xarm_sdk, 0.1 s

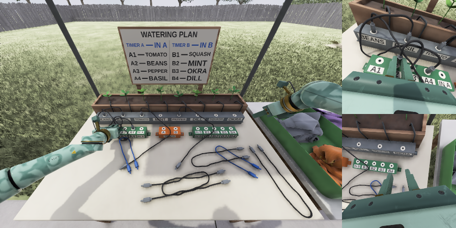R 559 -426 197, 48 16 -86, 33 -94 1, 34. L 593 323 72, 87 4 -49, 4 -100 -1, 13. Base. Head 0 43. Camera 159 -1 574, 73 0 -68, 0 -100 0
right.set_servo_cartesian([558.8, -426.5, 197.4, 179.2, -30.4, 20.0])
right.set_gripper_position(262)
left.set_servo_cartesian([593.2, 323.1, 71.5, -178.5, -60.3, 1.1])
left.set_gripper_position(99)
base.move(0.0, 0.0, 0.0)
head.move(-0.1, 43.0)

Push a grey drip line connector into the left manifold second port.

right.set_servo_cartesian([559.2, -426.2, 197.3, 179.2, -30.4, 20.0])
left.set_servo_cartesian([589.8, 325.0, 67.3, -178.4, -59.5, 1.0])
left.set_gripper_position(0)
base.move(0.0, 0.1, 0.0)
